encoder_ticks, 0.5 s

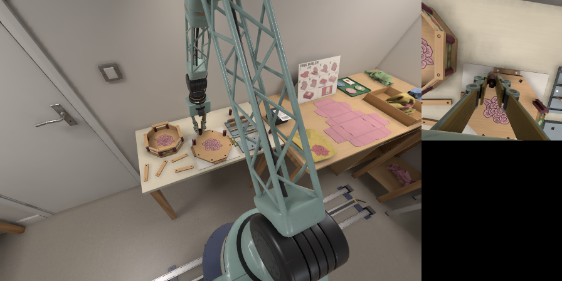R joints 0 45 116 0 19 0, 715 1 69, 0 0 -100, 0 -100 0, 21. Torso joints 163. Camera 51 183 807, 59 -23 -78, -36 -93 0
2048,2561,3370,2050,2262,2045,21,163

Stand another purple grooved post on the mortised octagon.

2048,2569,3371,2050,2252,2045,0,163
